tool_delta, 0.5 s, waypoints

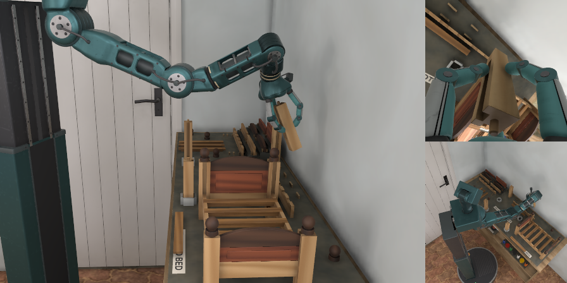R 226 299 1133, 38 92 -5, 26 -16 -95, 31, tips 0 -21 151, 21 12 151, -23 13 152. Base. Camera 580, 1 30 95, 100 -2 0

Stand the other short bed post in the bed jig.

R404440583514471497485t500501499i489498496m514497495
